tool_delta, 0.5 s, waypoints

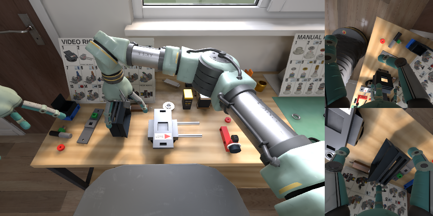R -145 435 362, 0 100 0, -100 0 0, 142, tips 0 -80 147, 69 40 147, -69 40 147. L -402 375 246, 0 100 0, -78 0 63, 120, tips 0 6 145, 86 -49 137, -86 -49 138. Base. Head -1 49. Camera 566, 0 76 65, 100 0 0

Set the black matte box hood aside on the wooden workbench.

R500500526500500500500t500500500i500500500m500500500 L500500500500500500501t500500500i501500500m500500500 B500500500
